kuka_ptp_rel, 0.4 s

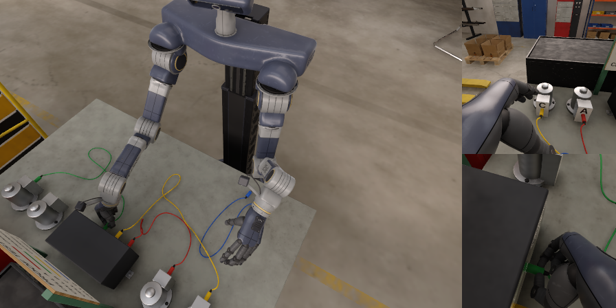R joints 3 43 -26 61 -2 -89 126, 636 -158 857, 43 35 -83, -8 -90 -42, 1, tips 15 35 106, 18 57 109, 7 45 63, -10 44 55, -22 42 51. L joints 25 21 4 115 32 -86 20, 509 277 1038, 37 -52 -77, -89 -43 -14, 96, tips 15 12 123, 21 -106 124, 4 -106 125, -13 -107 122, -28 -104 102. Torso joints 610. Base. Camera 716 400 1838, -50 -27 -82, -49 87 1

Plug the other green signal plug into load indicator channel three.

R: PTP_REL {A1 0.64, A2 -2.44, A3 -0.27, A4 3.80, A5 -0.74, A6 -1.32, A7 0.12}
R: GRIP(0.0)
R: SET_thumb({thumb_x -1.4, thumb_y -0.8, thumb_z 0.5})
R: SET_index({index_x -0.2, index_y -1.1, index_z -1.0})
L: PTP_REL {A1 0.13, A2 -0.17, A3 0.11, A4 0.44, A5 0.20, A6 -0.22, A7 -0.03}
